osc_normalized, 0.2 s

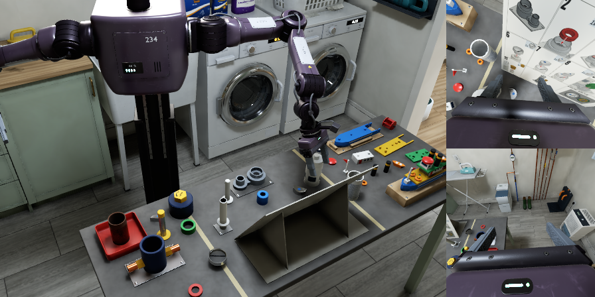R 510 -382 477, 78 35 -52, 41 -91 0, 110. L 341 562 183, 29 27 -92, 69 -73 0, 76. Base. Camera 1372 111 1107, -78 9 -62, 11 99 1

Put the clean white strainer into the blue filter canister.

[0.000, 0.000, 0.000, 0.000, 0.000, 0.000, -1.00, -0.044, 0.297, -0.001, -0.007, 0.003, 0.159, -0.38, 0.000, 0.000, 0.000]
